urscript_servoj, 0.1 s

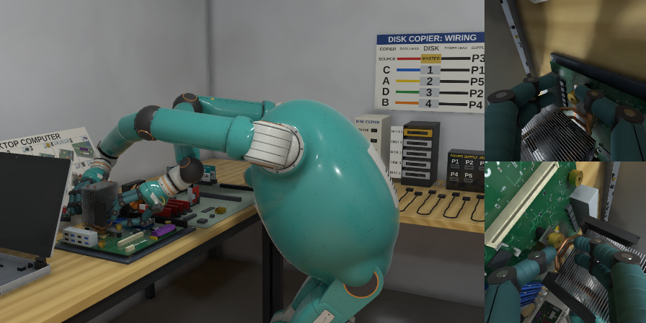R joints 132 11 -101 100 -139 81 -83, 497 192 66, 81 21 -55, 40 49 78, 20, tips 0 -19 145, 12 18 147, -12 18 147. L joints 129 19 -120 51 -85 101 -61, 624 157 64, 5 76 -65, -35 -59 -73, 22, tips 0 20 145, 12 -19 147, -12 -19 146. Torso joints 379. Base. Camera -87 1540 500, 17 -97 -19, -98 -18 -1
servoj([2.3048, 0.1880, -1.7588, 1.7447, -2.4287, 1.4119, -1.4475]) # right
rq_move(214) # right
set_thumb([0.000, -0.019, 0.145]) # right
set_index([0.012, 0.018, 0.147]) # right
set_middle([-0.012, 0.018, 0.147]) # right
servoj([2.2497, 0.3372, -2.0958, 0.8896, -1.4818, 1.7605, -1.0682]) # left
rq_move(210) # left
set_thumb([0.000, 0.020, 0.145]) # left
set_index([0.012, -0.019, 0.147]) # left
set_middle([-0.012, -0.019, 0.146]) # left
set_torso([0.379])
set_base([0.000, 0.000, 0.0000])

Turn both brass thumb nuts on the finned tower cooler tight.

servoj([2.3081, 0.1498, -1.7486, 1.7118, -2.4161, 1.4209, -1.4525]) # right
servoj([2.2736, 0.3843, -2.0921, 1.0058, -1.4765, 1.7543, -1.0027]) # left
set_index([0.012, -0.019, 0.146]) # left
set_middle([-0.012, -0.018, 0.146]) # left
set_base([0.000, 0.000, -0.0005])
